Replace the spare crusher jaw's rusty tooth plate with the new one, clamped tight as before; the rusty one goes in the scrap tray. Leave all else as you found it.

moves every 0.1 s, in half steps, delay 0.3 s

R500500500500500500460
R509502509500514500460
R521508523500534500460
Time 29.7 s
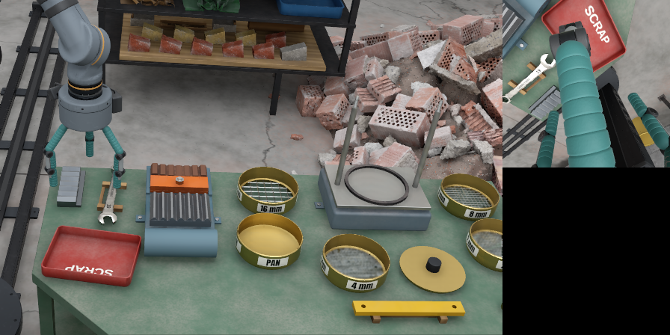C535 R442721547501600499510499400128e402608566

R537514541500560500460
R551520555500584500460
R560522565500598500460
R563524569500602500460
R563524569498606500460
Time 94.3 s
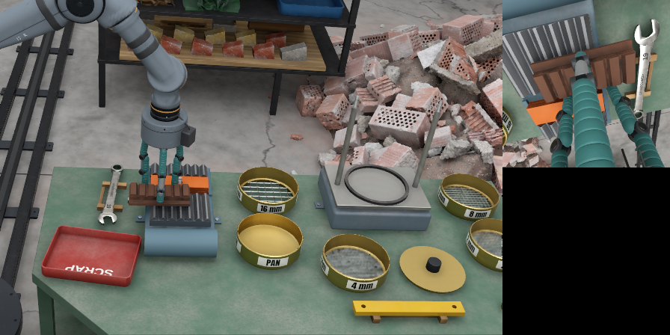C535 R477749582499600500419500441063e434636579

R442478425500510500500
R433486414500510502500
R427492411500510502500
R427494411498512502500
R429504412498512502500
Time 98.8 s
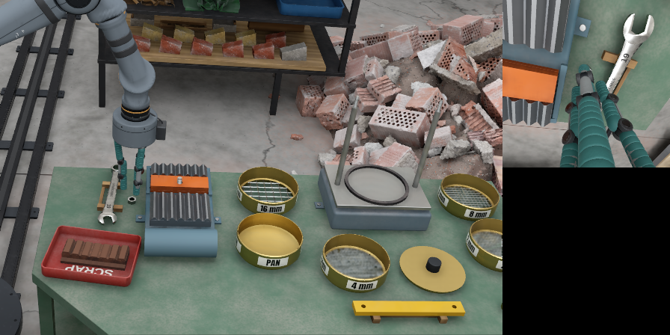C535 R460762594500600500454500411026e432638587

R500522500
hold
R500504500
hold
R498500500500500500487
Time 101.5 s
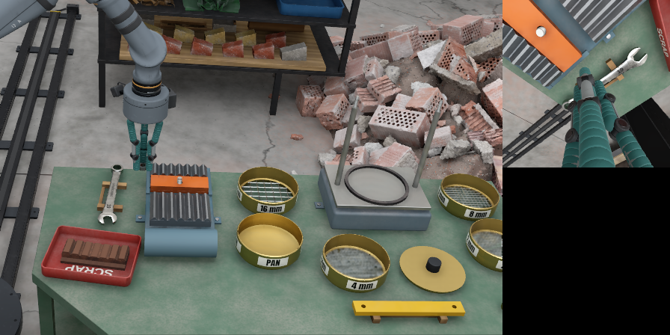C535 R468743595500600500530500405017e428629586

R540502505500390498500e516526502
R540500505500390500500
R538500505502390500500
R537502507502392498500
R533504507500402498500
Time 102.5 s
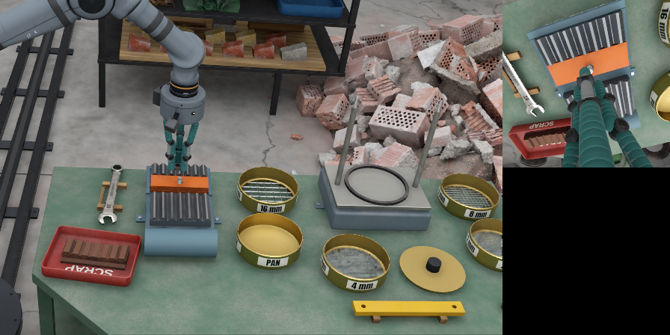C535 R487745597500600500579500561017e439641589

hold
hold
hold
R500506500
R500510500
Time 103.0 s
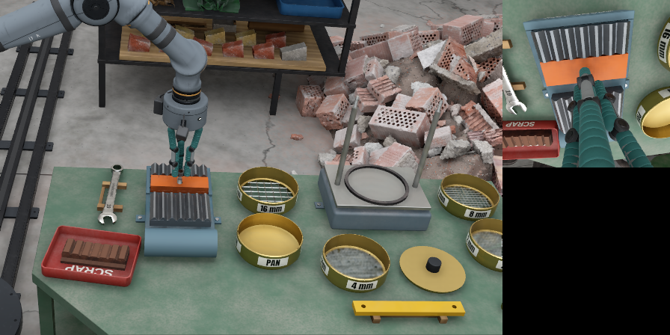C535 R488748597501600500574500568017e439642589

R500512500
R500510502
R500510502
R500510500
R500512500
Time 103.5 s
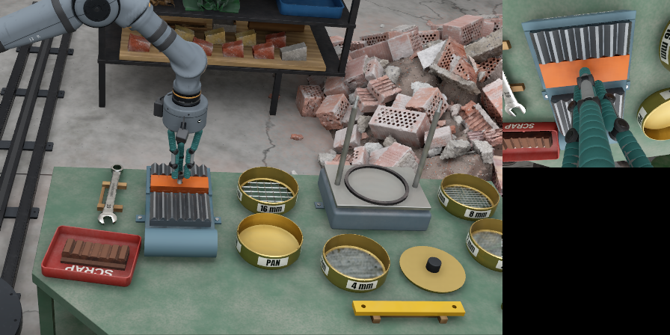C535 R488750597501600500574500568017e440644589

R500510500
R500504500500500502500
hold
hold
R500504500500548500500
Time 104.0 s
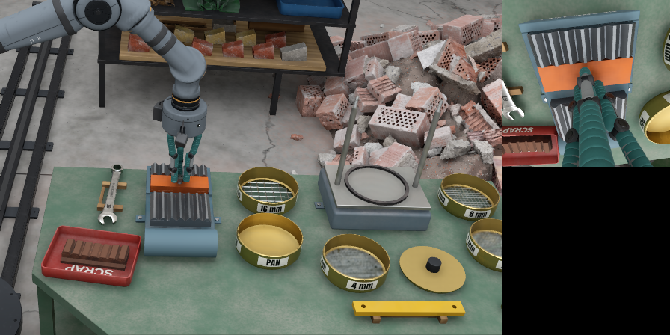C535 R488752597501600500574500568017e441645590

R500504500500598500500
R500504500500616500500
R500504500498618500500
R500504502498618500500e500504502
R500504502500618500500
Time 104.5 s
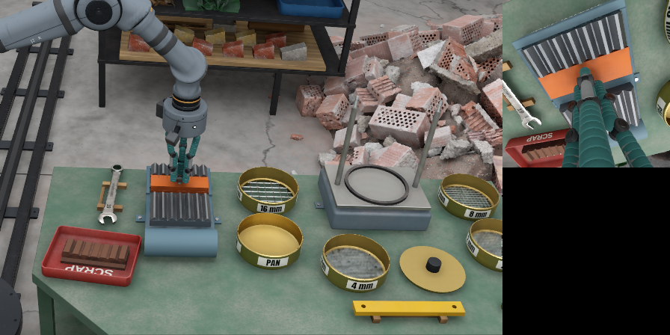C535 R488753597500600500596500528017e441645590

R500504500500618500500
R500504500500620500500
R500504500500618500500
R500504500500618500500
R500504502500618500500
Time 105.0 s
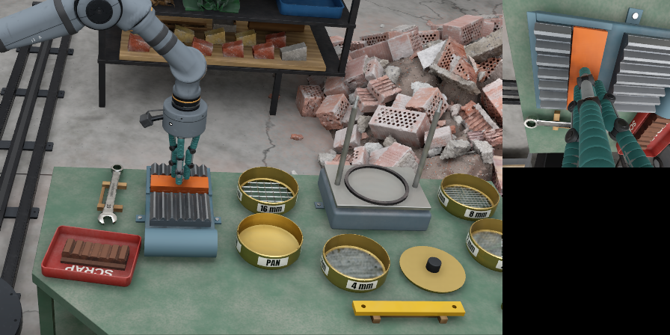C535 R488753597500600500559499419017e441644590

R500504502500618500500
R500504500498618500500e498504500
R500504500498618500500
R500504500500618500500
R500504502500618500500
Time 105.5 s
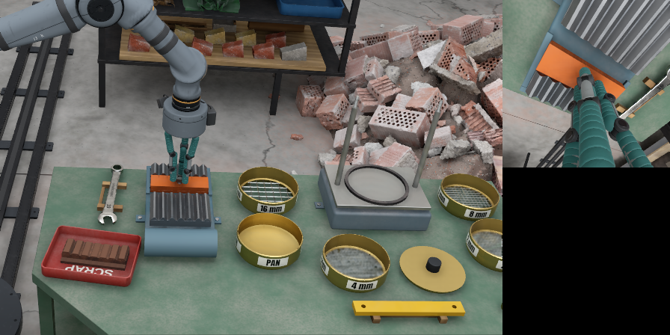C535 R488753597500600500464500407017e441644591

R500504502500618500500
R500504502500618500500
R500504502498618500500
R500504500498618500500
R500504500500618500500
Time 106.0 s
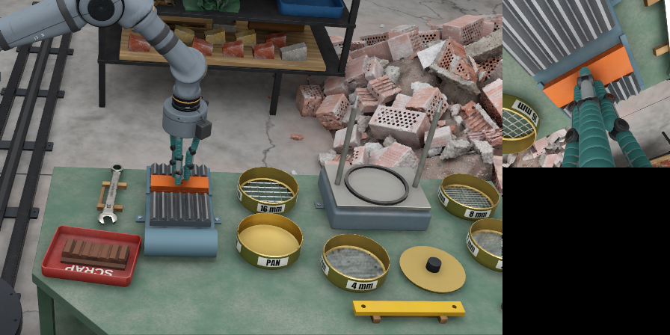C535 R488753597500600500400500491017e442643591

R500504500500618500500
R500504502500618502500
R500504502500610502510
R500504502500570500508
R500502500
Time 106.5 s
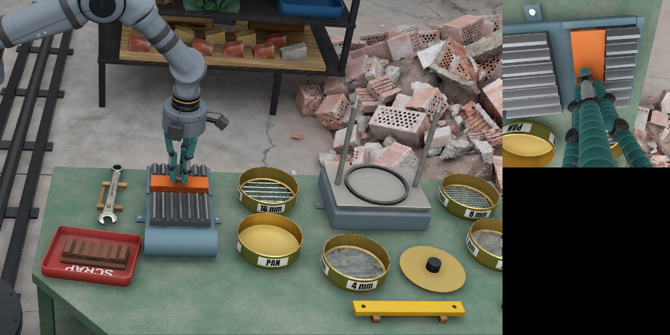C535 R488753597501600500447500585017e443642592

hold
R502498500500492500500
R502500500500452500500
R500500500500408500500e497508494
R498500500500388500500
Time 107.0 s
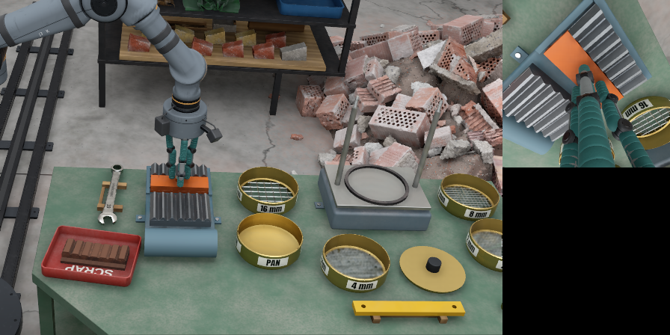C535 R488753597500600500486500599026e443642593

R498500498500386500500
R500502500500386500500
R500502502502384500500
R498502500502384502500
R498502498500386502500
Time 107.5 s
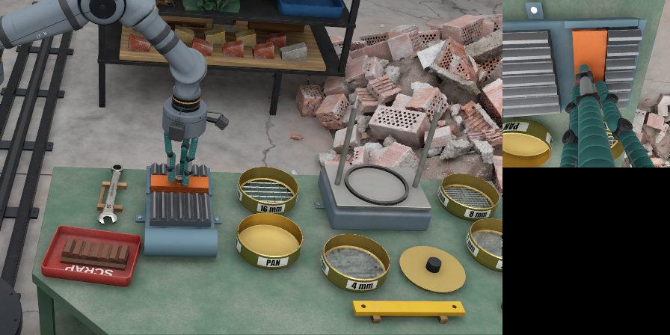C535 R488753597500600500414501551026e442643592

R500500500500386500500
R502500500502386500500
R500500500502384500500
R500500498502384500500e495508491
R500500500502384500500
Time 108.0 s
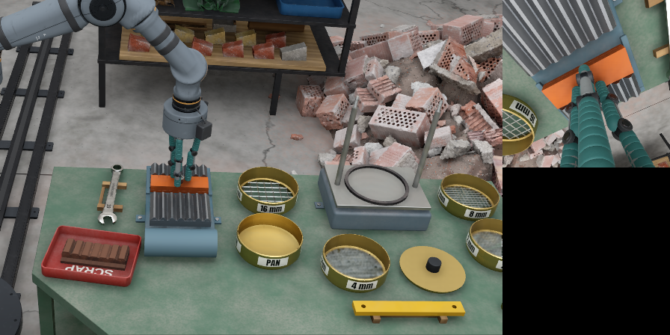C535 R488754598500600500415500447026e442644591

R500500500502386500500
R500500500500386500500
R498502502500384500500
R498500502502384500500
R500500500502386500500
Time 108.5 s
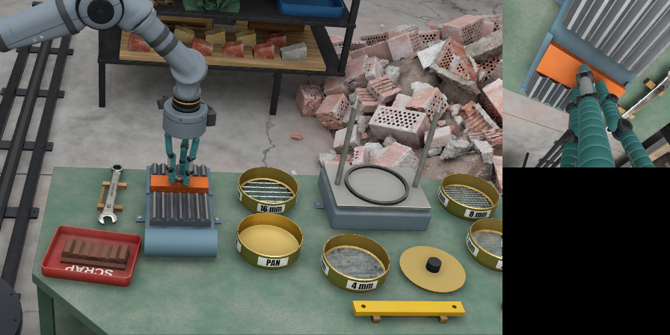C535 R488753597500600500508500400025e441645590

R502500498500386500500
R500502498500386500500
R500500500500384500500
R500500500500384500500
R500500500500384500500
